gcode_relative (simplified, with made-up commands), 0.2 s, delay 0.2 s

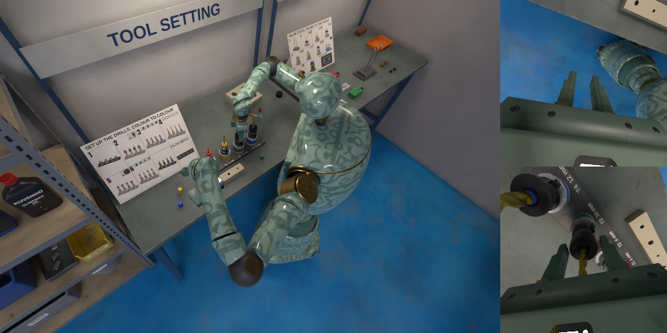R 403 -79 130, 1 0 -100, -53 85 0, 52. L 353 354 242, 0 0 -100, -43 -90 0, 24. Base. Camera 133 690 1069, 14 -54 -83, -94 -34 7

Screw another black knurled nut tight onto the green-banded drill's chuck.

T1 G91 G1 X-0.3 Y-0.9 Z-0.1 A0.0 B0.0 C25.5 S51.5
